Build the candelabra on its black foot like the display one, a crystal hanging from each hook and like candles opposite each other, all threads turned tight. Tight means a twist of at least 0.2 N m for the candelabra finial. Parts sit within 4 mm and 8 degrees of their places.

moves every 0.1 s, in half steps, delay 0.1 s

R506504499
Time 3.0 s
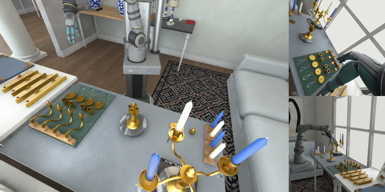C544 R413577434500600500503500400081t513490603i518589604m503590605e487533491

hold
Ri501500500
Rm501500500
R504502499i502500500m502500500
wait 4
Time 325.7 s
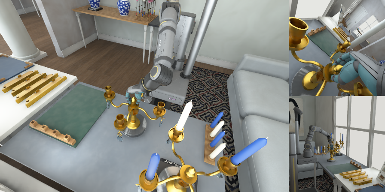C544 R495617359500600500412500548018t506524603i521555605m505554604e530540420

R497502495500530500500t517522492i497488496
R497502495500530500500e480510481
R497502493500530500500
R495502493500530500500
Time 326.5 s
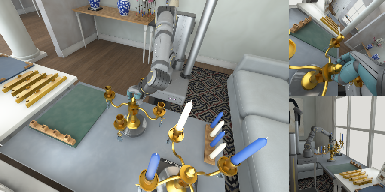C544 R495617360500600501431499572016t506525603i520555605m505551603e525542414

R493502493500522500500
hold
hold
hold
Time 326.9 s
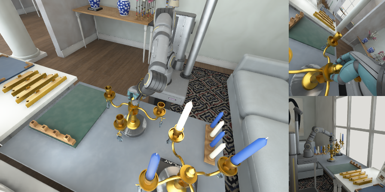C544 R495617359500600501440500580018t509524604i520556605m504553604e524544412

hold
Rt508511497i499493498m500497499
Rt499500500i500499500m500499500
Rt500499500i500501500m500501500
R494504497498502500500t501499500i500502500m500501500
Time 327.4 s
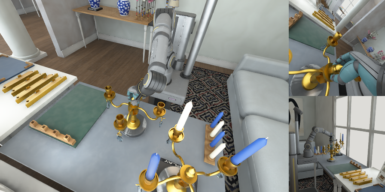C544 R495617359500600501441500581020t508523604i520556605m504554604e524544411

Rt502499500i500502500m500502500
Rt502498500i500503500m500503500
Rt503491500i500509500m501510500
Rt504490500i500511500m501512500
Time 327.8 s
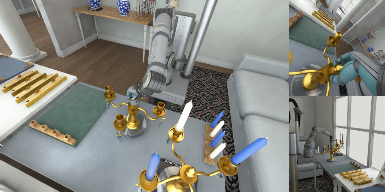C544 R495617359500600500442500581024t508521604i520558605m504557604e524544411

Rt503493501i499511500m501507501
Rt502498501i500504500m500501501
Ri500498500
Ri500496500m500499500
R500488500
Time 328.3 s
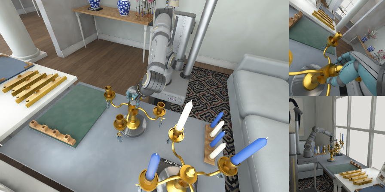C544 R494617359500600500442500581042t512512605i520569605m505566605e524544411

R500464500
R500444500
R498436500
R498446500
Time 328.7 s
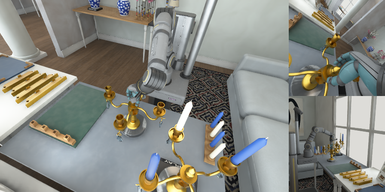C544 R494613359500600500442500581040t512513605i520566605m505566605e524543413

R498466500
hold
hold
hold
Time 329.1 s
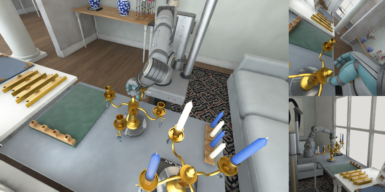C544 R494606359500600500442500581040t512513605i520566605m505566605e526542414

hold
R524484499500492500500t500505500i500495500m500495500
R551468497500484500500
R589458497500474500500t500505500i500495500m500495500
R614462496502466500500t500504499i500498500m500498500
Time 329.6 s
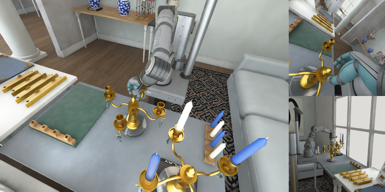C544 R497603359500600500439500579034t513516605i520562605m505562605e527542415

R632470497502460500500t501510498i500495499m500495499
R640476498502456500500t500501500i500499500m500499500
R640482498500454500500
R638488497500452498500
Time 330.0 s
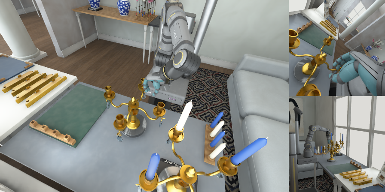C544 R516598358500600501425499566023t513523604i520558605m505558605e533539420

R636492497500452498500m500501500
R634498497500452498500
R632502498500452500500
R630506498500452500500
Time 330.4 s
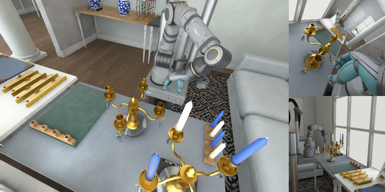C544 R538596358500600501410500544027t513519605i520559605m505559605e538539421

R630512498500452498500
R628516496500452498500
R628522496500452498500e516516456
R630528496500452498500e521520449
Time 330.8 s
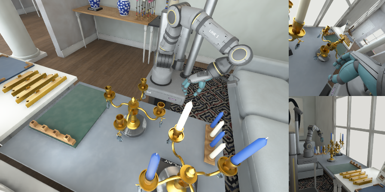C544 R558597357499600501402499519027t513519605i520559605m505559605e540540418

R630534498500452498500e527526441
R632540498500452498500
R630550498500452498500
R628560498498454498500
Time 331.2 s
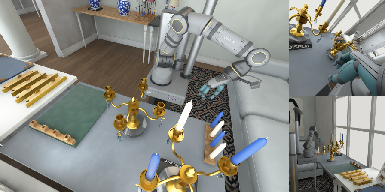C544 R579601357499600501400500493027t513519605i520559605m505559605e544544409

R620572497498456498500
R609580497498460500500
R583584498500468500500
R557580500500476500500
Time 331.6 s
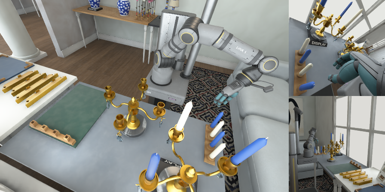C544 R599611356500600501405500469027t513519605i520559605m505559605e554551400

R528560500500484498500
hold
hold
hold
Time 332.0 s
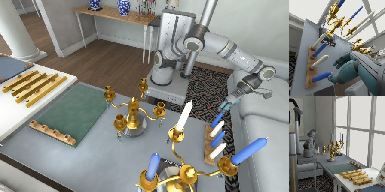C544 R606621356499600501409500459027t513519605i520559605m505559605e558555397

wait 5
R496502499
hold
hold
hold
R497524504
